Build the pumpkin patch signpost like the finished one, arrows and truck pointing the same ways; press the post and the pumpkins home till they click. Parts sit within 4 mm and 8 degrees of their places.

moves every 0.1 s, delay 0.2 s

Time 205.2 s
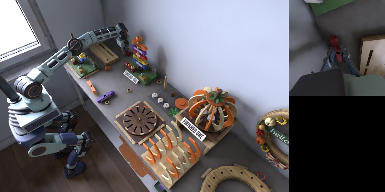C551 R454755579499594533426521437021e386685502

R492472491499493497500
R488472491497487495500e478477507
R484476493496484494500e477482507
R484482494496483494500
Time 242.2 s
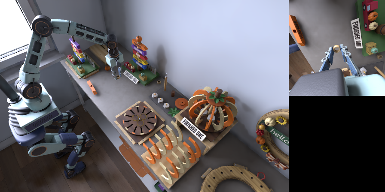C551 R447733489501600500577499564028e371627469

R462472527
R463473527
R461473527
R462473527
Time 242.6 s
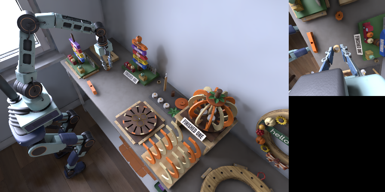C551 R430721502501600500577499564028e357620465

R461472527e480493493
R462472527
R463473527
R463473527
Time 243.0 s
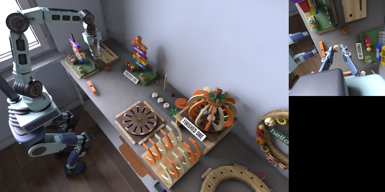C551 R413709514501600500577499564028e347615460

R461473527500500501500
R462473527
R462472528
R462472527
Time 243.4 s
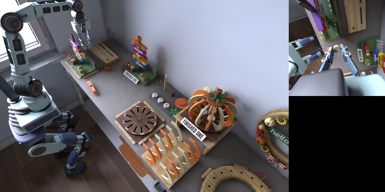C551 R396697525501600500577499564028e341614457

R463473526
R463474526
R464478526
R468486523
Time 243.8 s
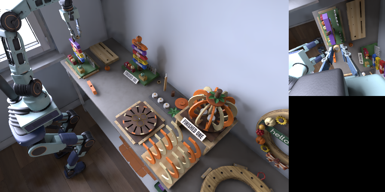C551 R380684537501600500577499564028e338614458

R481500514e493503509
R494513505
R501514500
R501507499
